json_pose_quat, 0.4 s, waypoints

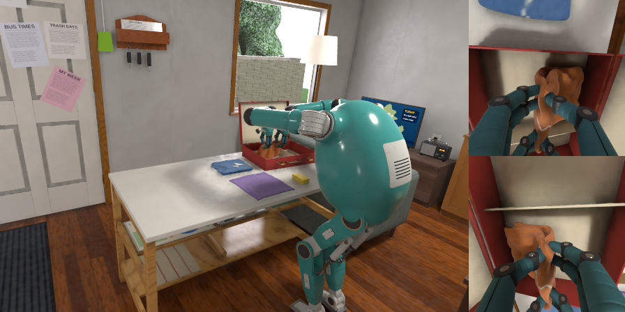R 576 -86 109, 24 5 -97, -97 12 -23, 0, tips 0 -8 145, 12 10 146, -12 9 146. L 596 14 112, 22 -9 -97, 97 -12 23, 3, tips 0 4 143, 12 -16 146, -12 -15 145. Base. Camera -721 1227 684, 75 -56 -34, -58 -81 6
{"right": {"position": [0.576, -0.086, 0.109], "rotation": [0.109, -0.662, 0.739, -0.061], "gripper": 0.000, "thumb": [0.000, -0.008, 0.145], "index": [0.012, 0.010, 0.146], "middle": [-0.012, 0.009, 0.146]}, "left": {"position": [0.596, 0.014, 0.112], "rotation": [0.109, 0.747, 0.654, 0.052], "gripper": 0.003, "thumb": [0.000, 0.004, 0.143], "index": [0.012, -0.016, 0.146], "middle": [-0.012, -0.015, 0.145]}, "base": [0.000, 0.000, 0.000]}

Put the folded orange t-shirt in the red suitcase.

{"right": {"position": [0.568, -0.085, 0.102], "rotation": [0.100, -0.662, 0.741, -0.052], "thumb": [0.000, 0.014, 0.132], "index": [0.012, -0.007, 0.138], "middle": [-0.012, -0.009, 0.137]}, "left": {"position": [0.589, 0.015, 0.105], "rotation": [0.098, 0.746, 0.658, 0.046], "gripper": 0.000, "thumb": [0.000, -0.014, 0.133], "index": [0.012, 0.002, 0.139], "middle": [-0.012, 0.000, 0.139]}}
